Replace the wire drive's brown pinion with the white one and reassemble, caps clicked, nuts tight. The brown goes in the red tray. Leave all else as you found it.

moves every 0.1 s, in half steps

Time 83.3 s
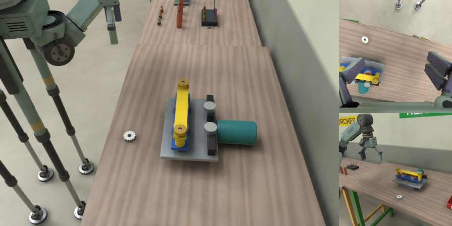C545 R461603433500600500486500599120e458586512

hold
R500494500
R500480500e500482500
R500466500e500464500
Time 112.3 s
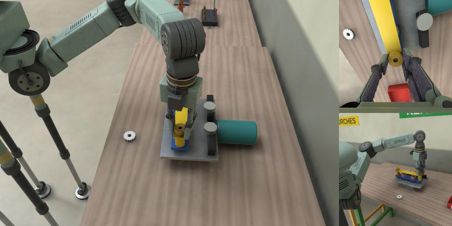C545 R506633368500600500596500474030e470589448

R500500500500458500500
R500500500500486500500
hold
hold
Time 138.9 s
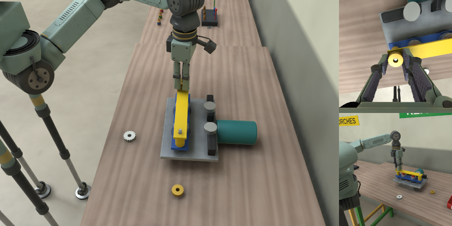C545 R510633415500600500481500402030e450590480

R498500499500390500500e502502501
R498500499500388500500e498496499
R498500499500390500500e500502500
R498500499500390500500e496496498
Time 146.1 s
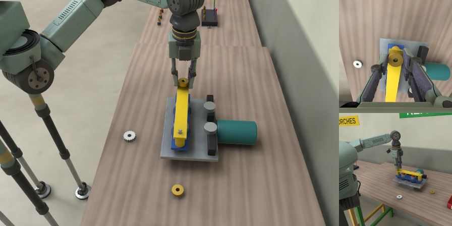C545 R510633415500600500600500502030e449588479

R500500500500516500509
R500500500500536500500
R500500500500568500500
R500500500500596500500
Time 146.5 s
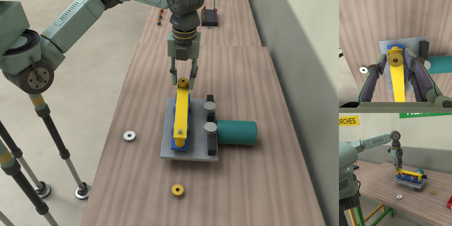C545 R510633415500600500596500474039e450591480

R500500500500608500500
R500500500500612500500e521542502
R500500500500610500500
R500500500500610500500e505506498
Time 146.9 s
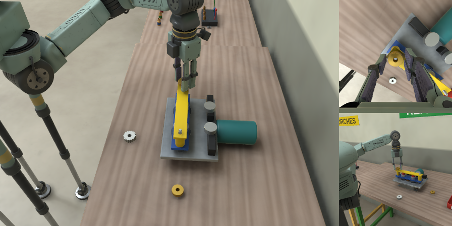C545 R510633415500600500547500412039e454599481

R500500500500612500500e498494499
R500498500500610500500e496490498
R500502500500612500500
R500502500501610498500e500500500
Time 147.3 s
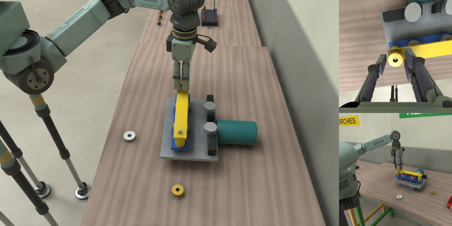C545 R510633415500600500465500406039e454599480

R500500500500612500500e500500500
R500498500500610500500e498496499
R500500500500610500500e500500500
R500500500500610500500e497496501
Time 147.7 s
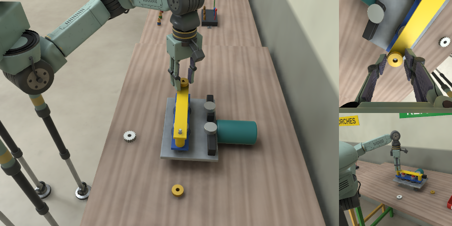C545 R510633415500600500407500464039e454598480

R500500500500608500500e500498500
R500500500500612500500e502504501
R500500500500610500500e500500500
R500500500500612500500
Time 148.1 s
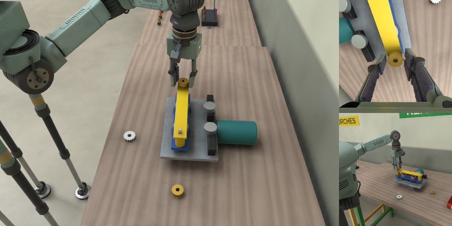C545 R510633415500600500410500545039e454598480

R500500500500610500500e498498499
R500502500500612500500e498496499
R500498500500608500500e496490500
R500500500500608500500e500500500
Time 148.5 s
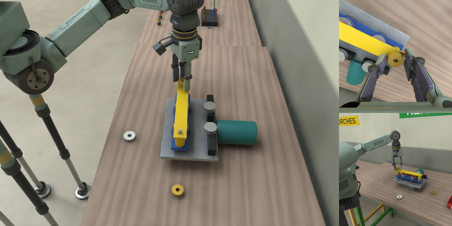C545 R510633415500600500472500596039e454598480

R500500500500592500500
R500500500500568500490e502506501
R500500500500534500500
R500500500500504500500
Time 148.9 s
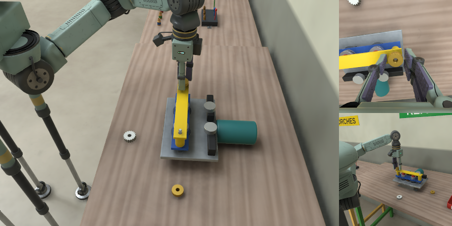C545 R510633415500600500523500597035e454599480

R500500500500482500500
R500500500500462500500
R500500500500432500497
R500500500500404500500e482462497
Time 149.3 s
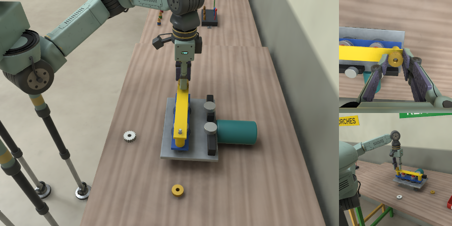C545 R510633415500600500493500600030e453596480

R500500500500392500500
R500500500500392500500
R500500500500390500496e493484497
R500500500500388500508e500498500
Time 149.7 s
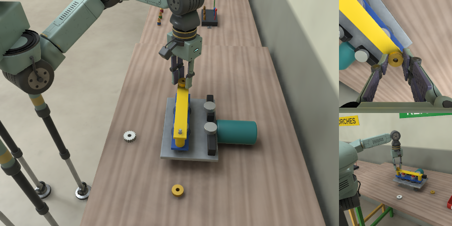C545 R510633415500600500423500563030e450589480

R500500500500390500500e504506502
R500500500500388500500e500500500
R500500500500390500500e500502500
R500500500500388500500e498498499
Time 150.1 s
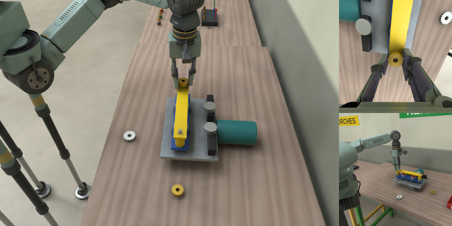C545 R510633415500600500401500486030e450590480

R500500500500388500500e500500500
R498500499500390500500e497496501
R498500499500390500500e499502502
R498500499500388500500e497498501
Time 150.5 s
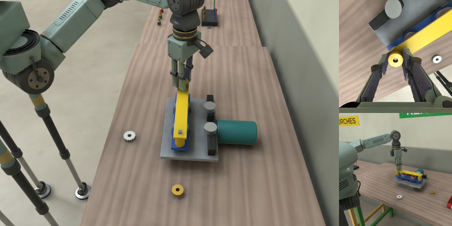C545 R510633415500600500444500417030e450590480

R498500499500390500500e500500500
R498500499500392500500e504506502
R498500499500392500500e502504501
R498500499500390500500e500502500
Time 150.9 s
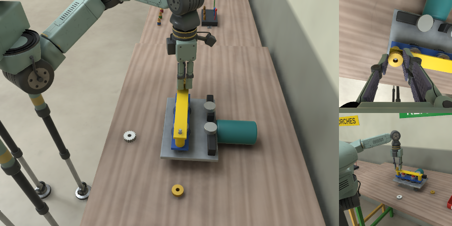C545 R510633415500600500523500403030e450590480

R498500499500388500500e498498499
R500500500499390502500e500500500
R500500500499388502500e500498500
R500500500500394500500e500498500
